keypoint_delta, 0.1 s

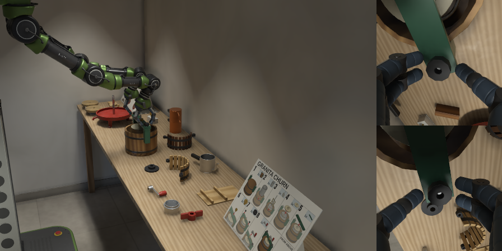R -224 741 2073, 14 99 5, 94 -15 31, 38, tips 0 -28 145, 12 27 146, -12 27 146. L -312 742 2269, 15 99 -1, -99 15 5, 38, tips 0 28 146, 12 -27 146, -12 -27 147. Base. Camera 1753, 1 34 94, 100 -2 0

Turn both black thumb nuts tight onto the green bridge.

R508499489510500488455502543t500500500i500501500m500500500 L503499487500501480483501563t500500500i500500500m500500500 B500500500
